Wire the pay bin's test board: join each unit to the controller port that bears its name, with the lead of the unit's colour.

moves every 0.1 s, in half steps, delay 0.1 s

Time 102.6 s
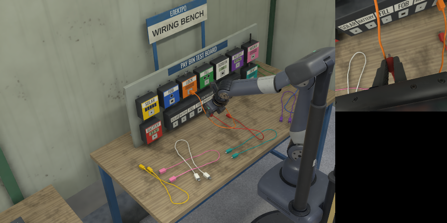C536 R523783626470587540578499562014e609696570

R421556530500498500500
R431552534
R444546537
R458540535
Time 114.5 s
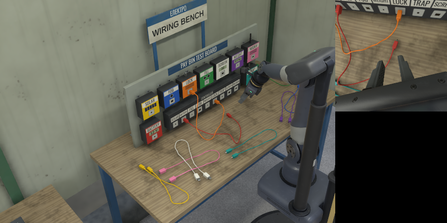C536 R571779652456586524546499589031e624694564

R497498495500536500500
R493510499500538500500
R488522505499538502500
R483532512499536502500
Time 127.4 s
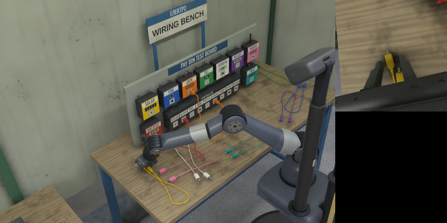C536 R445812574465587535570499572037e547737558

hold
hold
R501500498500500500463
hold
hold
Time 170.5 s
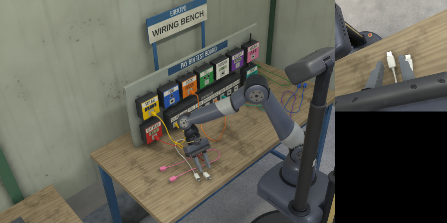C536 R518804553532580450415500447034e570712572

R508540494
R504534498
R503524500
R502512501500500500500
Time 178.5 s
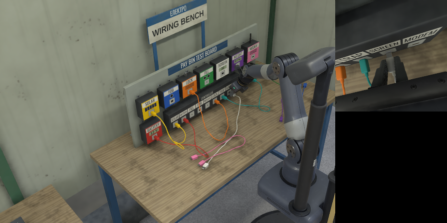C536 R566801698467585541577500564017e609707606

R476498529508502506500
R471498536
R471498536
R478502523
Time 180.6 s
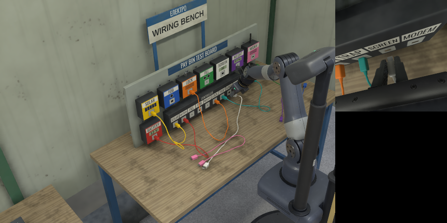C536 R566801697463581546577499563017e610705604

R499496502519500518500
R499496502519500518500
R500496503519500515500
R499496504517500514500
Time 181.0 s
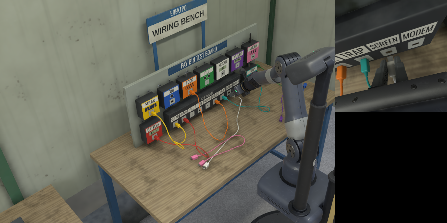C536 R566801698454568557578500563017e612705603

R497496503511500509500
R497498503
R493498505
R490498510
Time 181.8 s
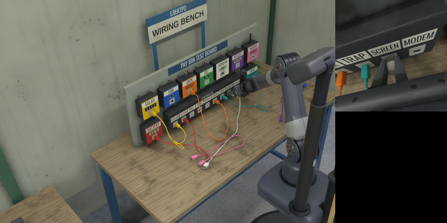C536 R564800701451562561578500563017e611706606

R482500522503500503500
R477500528505502504500
R477500528
R478500526
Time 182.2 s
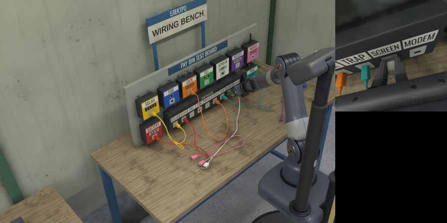C536 R564800701450561561577500564017e611706607

R485500519502502501500
R492502509498502499500
R492502509
R492502509
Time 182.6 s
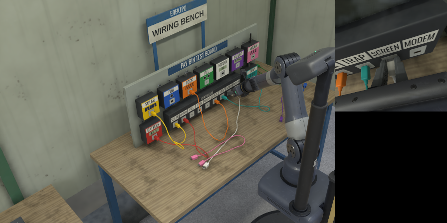C536 R564800701450562561577500563017e611706606

hold
hold
R491502511500500500510
R492502509500500500505
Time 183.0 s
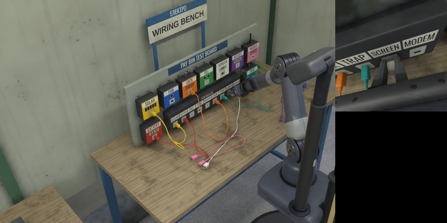C536 R564800701451562561577500563017e611706606

hold
hold
R493502505
R497502500
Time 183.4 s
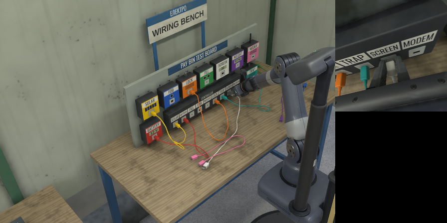C536 R564800701451562560577500563022e611706606

R502502494
R507500488
R513498485
R513498485
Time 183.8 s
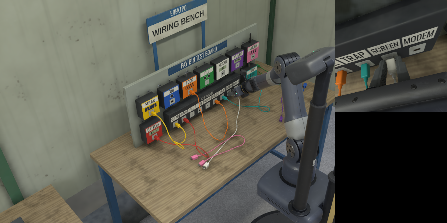C536 R565800699451562561577500563022e612705605

R509498489
hold
hold
hold
R501500498502500501478
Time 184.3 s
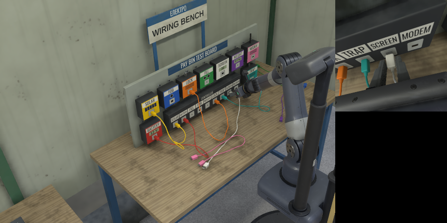C536 R566800698451562561577500563022e612705604

hold
hold
hold
R497498503
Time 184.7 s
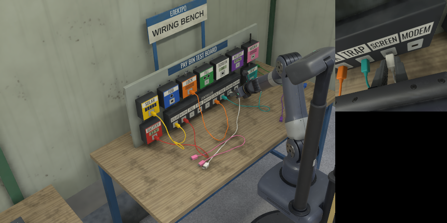C536 R566800698450562561577500563017e612705604

R492498509
R486498517502500501500
R481498523503500503500
R480498525505502504500
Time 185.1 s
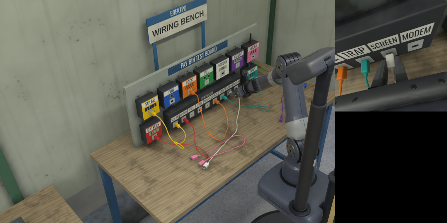C536 R566800698450562561577500563017e612705604

hold
R490498512503500503500
R499498504500500500500
R503500500
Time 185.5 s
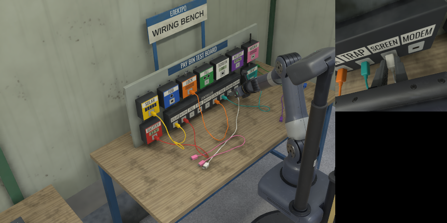C536 R565800699450561561577500563017e612705605

hold
hold
R500500500500502497517
hold
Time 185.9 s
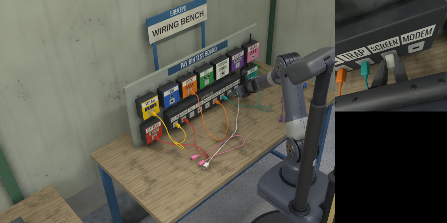C536 R565800699450562561577500563017e612705605

R500500500500500500500
R501498498
hold
R502496494495500496500
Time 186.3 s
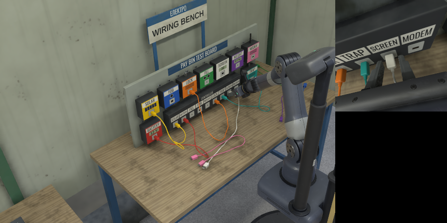C536 R565800699451562561578499563034e612705605

R504492493491500492500
R506488492488498490500
R509486489483498486500
R513488487480500483500
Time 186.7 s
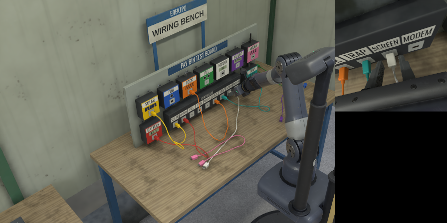C536 R566799697454569556577500564034e612704602

R516486484477502481500
R519480477475500477500
R529470452481488479500
R540462424489476488500
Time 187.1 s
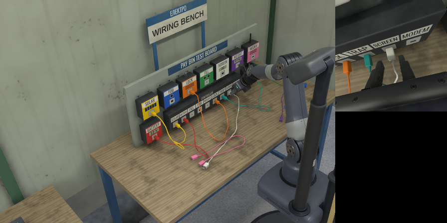C536 R569795693465584542576499565034e613702597

R539460405495468496500
R530464400498464499500
R520470397498460499500
R511474398500460500500
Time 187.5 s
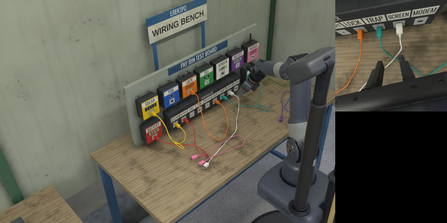C536 R576787675461586531561499579034e618697584

R501480398500462500500
R494486397500462500500
R484490396500460500500
R474494396500460500500
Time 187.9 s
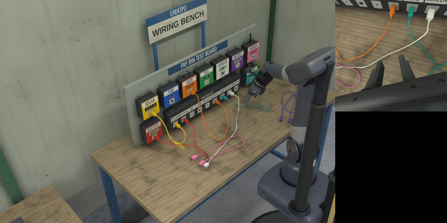C536 R576782650453587517533499595034e623694565

R465500398499460502500
R456506399499460502500
R448512400497460500500
R442514403500462500500
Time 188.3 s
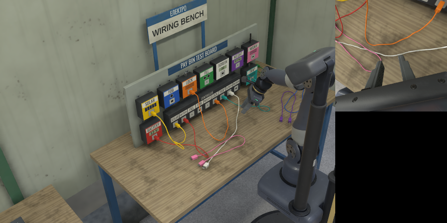C536 R568783630450587504507499600034e626694557

R437518407500464500500
R433520408499466502500
R431524414499466502500
R427526416499468502500
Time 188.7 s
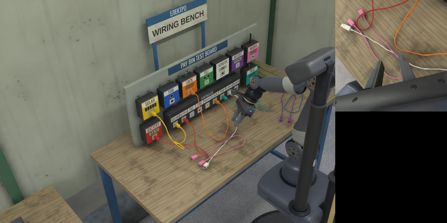C536 R555786610452587491480499598034e628694557

R423528421499470502500
R422528425499470502500
R419530425499470502500
R416532429499472502500
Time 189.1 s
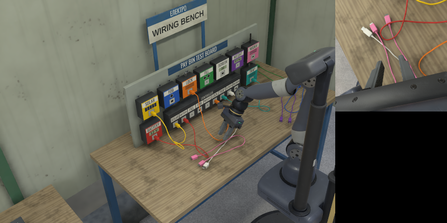C536 R538792593455587480458499591034e622694564

R418534433499474502500
R423532439499476502500
R442524454499482502500
R460516470499488502500
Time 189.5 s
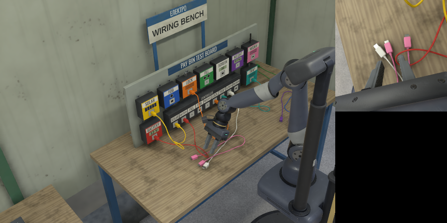C536 R519800578461587470439500579034e603697571

R480506486
hold
hold
hold
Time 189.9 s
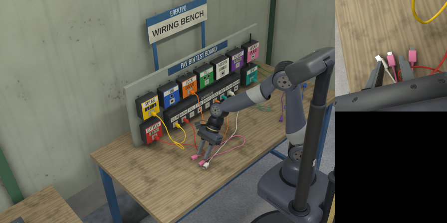C536 R515802575462587469436500577034e600698571

hold
R502500501
hold
R500500503
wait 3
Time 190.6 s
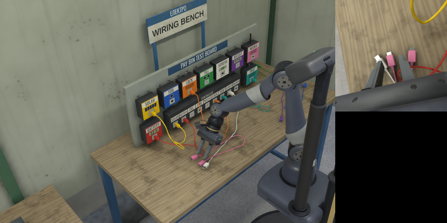C536 R515802576462587468436500577034e600698572

R498500493500498500492
R490504484500494500500
R479508472499490502500
R473508467499490502500
R479508472500492500500
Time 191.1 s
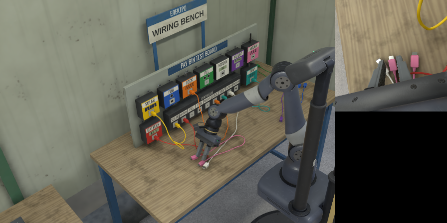C536 R511803571463587466432500574026e595699572

R485506480502494501500
R495512491
R498516499500498500500
R502522501
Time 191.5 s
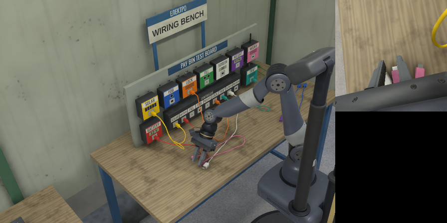C536 R508805568464587466430499571026e592700571

R502526501
R502522501
R503516503
R508510506
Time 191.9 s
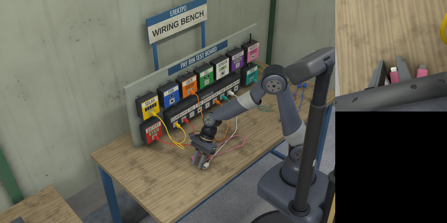C536 R508811568465587465429499571026e588702572

R512504510
R514500514
R516500516
R516502516
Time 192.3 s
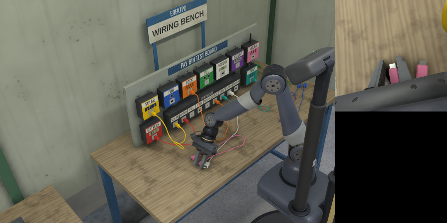C536 R510812570464587465429499571026e589702573

R516502516
R515502513
R515502513
R512502510
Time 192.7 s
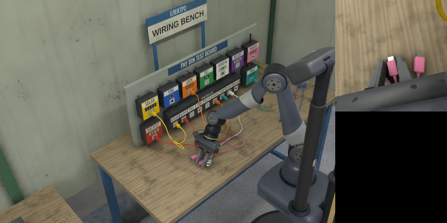C536 R513812573464587465429499571026e591701574

hold
hold
hold
hold
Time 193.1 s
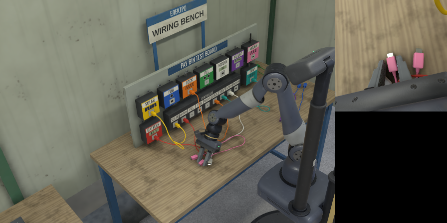C536 R514812573464586465429500571026e591701575

hold
hold
R502502501500500500474
hold
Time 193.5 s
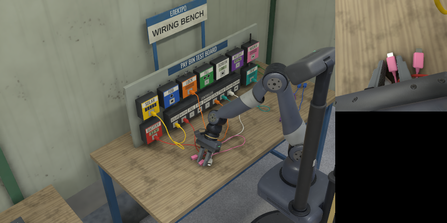C536 R514812573464586465429500571026e591701575

hold
hold
R500498503
R502484501
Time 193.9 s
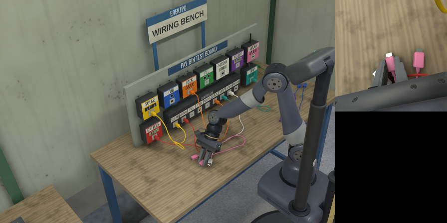C536 R514812573464586464429500571017e591701575

R505464504502502501500
R521440512502508501500
R542426527500518500500
R562434544500528500500
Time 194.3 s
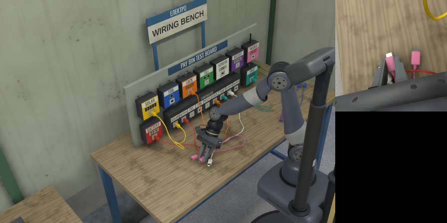C536 R516805575463587466431499573017e598699573

R574448555500532500500
R577456564500536500500
R577460566500538497500
R574466571500536497500
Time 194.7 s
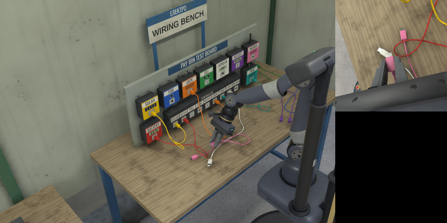C536 R533792587455586477454499589017e622694564

R571468577500536500500
R568474582500538500500
R567478586501538498500
R564482589501538498500
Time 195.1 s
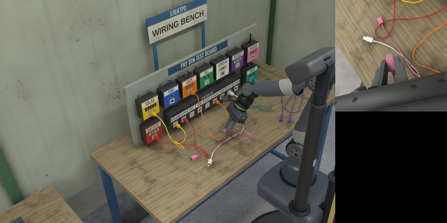C536 R547785601451586488476500597017e630695557

R560486591501538498500
R555490597501538498500
R554494601500538500500
R551498604500538500500
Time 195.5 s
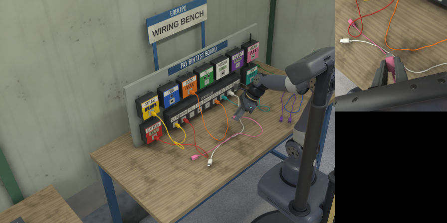C536 R560782621450587503505499600017e629695554

R547502606501538498500
R542506610501536498500
R539510610500536500500
R536512610500536500500
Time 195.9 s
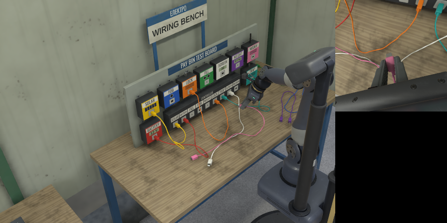C536 R571782643453587516532500595017e624694562

R533516610501534498500
R529518609503532500500
R528522611502532501500
R525524611500532500500
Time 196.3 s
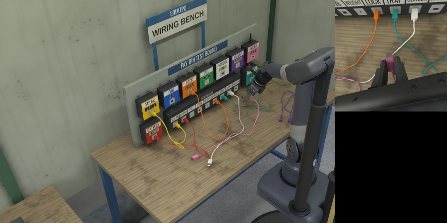C536 R580786669459587529557500582017e620696581

R520526607501530498500
R513530601501528498500
R503532593502524501500
R490536578502516501500
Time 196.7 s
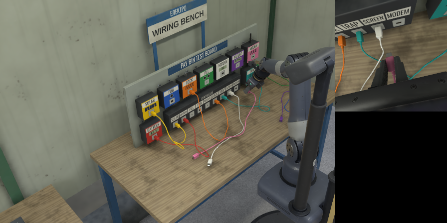C536 R584791689466587536572500569017e618700594

R480536562500508500500
R476530542
R480522525
R488510511503500500500
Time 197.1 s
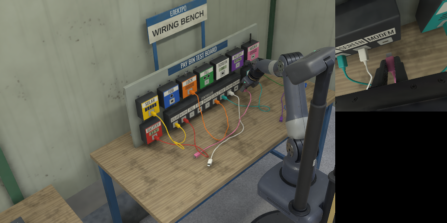C536 R581799703469587538577500563017e615706608

hold
hold
hold
hold
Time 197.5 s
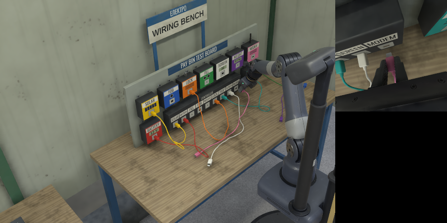C536 R580800705469587539577499563017e614708609

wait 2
R501498496
hold
R501498498
hold
R499500502502500501500
R491502508506500508500
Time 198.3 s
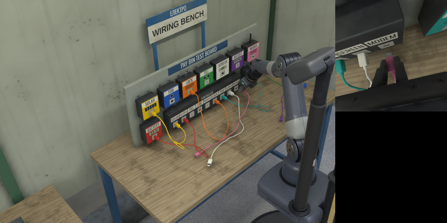C536 R580800705469586540577499563017e614707609

R486504514511498512500
R487502515509498508500
R489500514
R489500514502500501500
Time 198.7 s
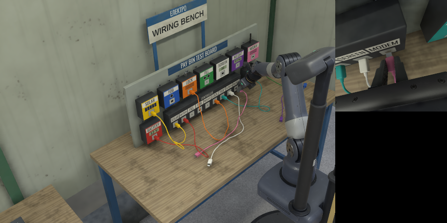C536 R577801707464582544577500564017e614708610

R487498515
R483498520503502503500
R480498525505502504500
R481498523507500504500
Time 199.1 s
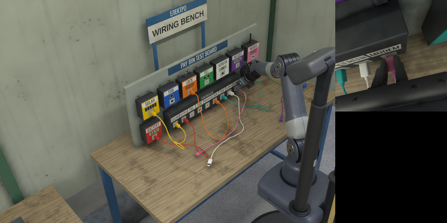C536 R575801709464582544577500564017e613710613

R487498515506500502500
R495498506503500500500
R501498498
R503498497500502500500
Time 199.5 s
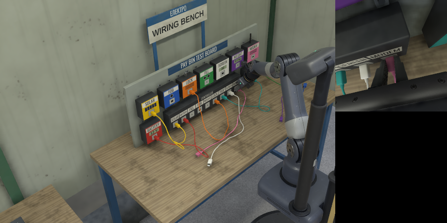C536 R575801710464582544577499564017e613710613

hold
hold
R501498498500500500517
hold
hold
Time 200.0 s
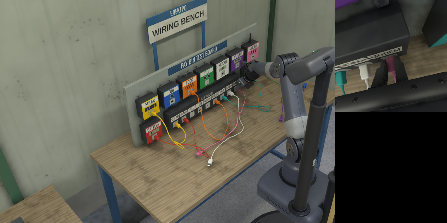C536 R575801710464582544577499564019e613709612

hold
R503496497
R508484491495500496500
R513470475492498494500
